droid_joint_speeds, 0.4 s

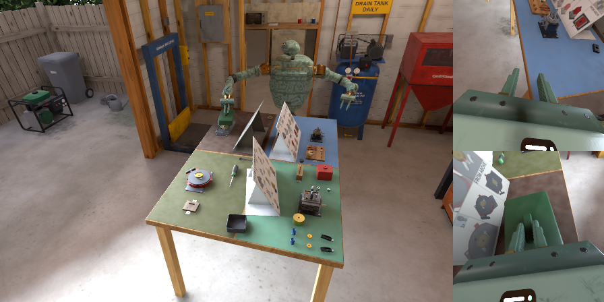R joints 35 74 -29 95 -122 43 -3, 585 -484 146, 79 10 -60, 12 -99 0, 17. L joints -50 40 59 128 -102 60 -52, 324 465 129, 76 -28 -58, -35 -94 0, 38. Torso joints 332. Base. Camera 2567 91 1150, -79 -24 -56, -26 97 -5

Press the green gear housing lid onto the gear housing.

[0.11, -0.19, -0.04, 0.03, -0.75, 0.28, 0.58, 0.94, 0.00, 0.00, 0.00, 0.00, 0.00, 0.00, 0.00, 0.66, 0.000, 0.000, 0.000, 0.000]
